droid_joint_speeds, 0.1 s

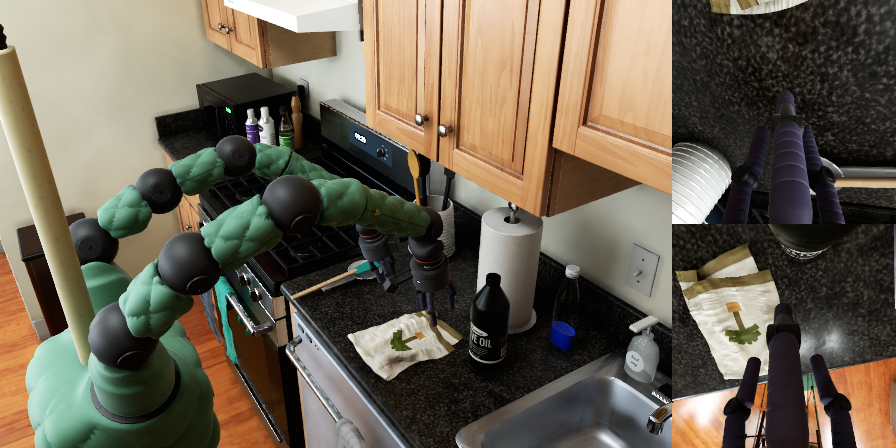R joints 1 42 13 69 -24 47 -3, 687 -205 169, 18 4 -98, 25 -97 1, 59. L joints -5 65 3 63 -28 38 -55, 741 85 71, 26 -6 -96, -95 -22 -24, 36. Torso joints 371. Camera -7 -1103 1027, 39 78 -49, 88 -48 -5

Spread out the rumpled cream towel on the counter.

[0.01, 0.59, -0.10, -0.53, 0.14, -0.20, -0.40, 0.46, -0.15, 0.26, -0.04, -0.28, 0.10, -0.23, -0.36, 0.65, 0.000]
